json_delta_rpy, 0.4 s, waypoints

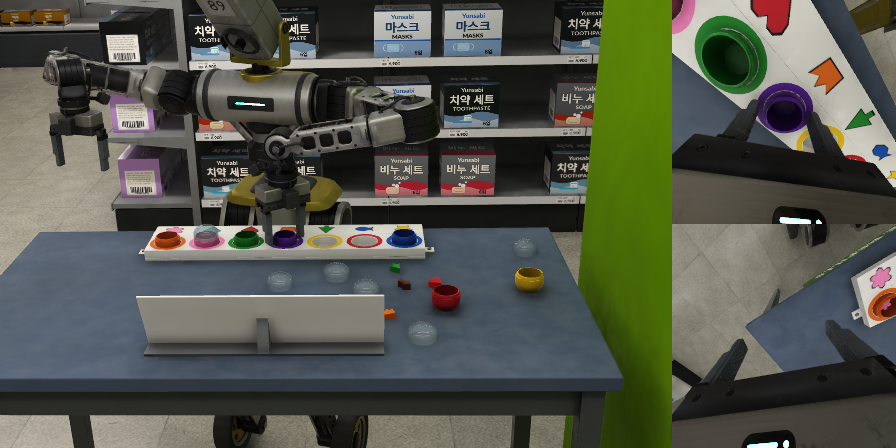R 331 -330 173, 0 0 -100, 4 100 0, 110. L 317 155 41, 0 -1 -100, -77 64 0, 67. Base. Camera 1926 822 779, -88 -30 -38, -31 95 -2

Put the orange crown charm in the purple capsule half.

{"right": {"position": {"x": 0.0, "y": 0.0, "z": 0.1}, "rotation": {"roll": 0.0, "pitch": 0.0, "yaw": 0.1}}, "left": {"position": {"x": 4.8, "y": 7.2, "z": 22.9}, "rotation": {"roll": 0.1, "pitch": -0.2, "yaw": 2.0}}}
